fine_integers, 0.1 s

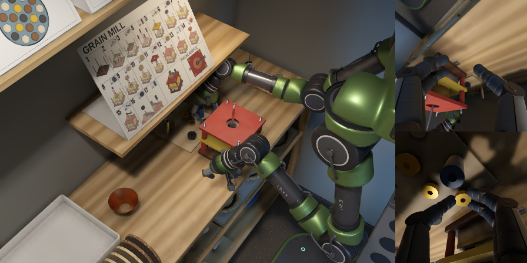R 649 -56 35, -11 12 -99, -65 -76 -3, 16, tips 0 -16 144, 12 17 146, -12 17 146. L 416 188 142, 24 -25 -94, 71 71 -1, 39, tips 0 29 145, 12 -28 147, -12 -28 147. Base. Camera -57 991 1427, 38 -53 -76, -81 -59 1
64870,-5588,3508,-28686,10471,2218,1602,0,-1603,14419,1152,1699,14601,-1152,1718,14618,41607,18801,14182,10741,26025,-2032,3934,0,2883,14529,1151,-2768,14666,-1152,-2755,14680,0,0,0

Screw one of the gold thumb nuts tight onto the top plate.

64190,-8190,4130,-27668,10236,1716,145,0,-346,13951,1151,663,14253,-1152,511,14160,41597,18774,14188,10742,26024,-2027,3299,0,2583,14429,1151,-2468,14566,-1151,-2455,14580,-1,-17,-2
